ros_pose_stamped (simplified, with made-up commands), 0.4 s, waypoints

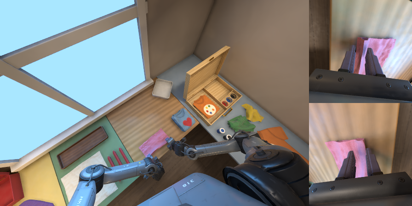R 214 -152 33, 39 11 -92, -88 -24 -40, 26. L 163 38 33, 39 11 -91, 88 24 41, 26. Base. Head -25 67. Camera 213 -24 965, 36 -17 -92, -42 -91 0
right_pose: {position: {x: 0.2135, y: -0.1520, z: 0.0329}, orientation: {x: -0.778, y: 0.593, z: -0.124, w: 0.163}}
right_gripper: {position: 0.0264}
left_pose: {position: {x: 0.1628, y: 0.0380, z: 0.0328}, orientation: {x: 0.592, y: 0.779, z: 0.167, w: 0.126}}
left_gripper: {position: 0.0260}
base: {forward: 0.0000, left: 0.0000, turn_left: 0.000}
head: {pan: -0.429, tilt: 1.162}

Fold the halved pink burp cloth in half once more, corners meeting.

right_pose: {position: {x: 0.2033, y: -0.1548, z: 0.0553}, orientation: {x: -0.781, y: 0.595, z: -0.114, w: 0.150}}
left_pose: {position: {x: 0.1514, y: 0.0351, z: 0.0555}, orientation: {x: 0.594, y: 0.782, z: 0.152, w: 0.113}}
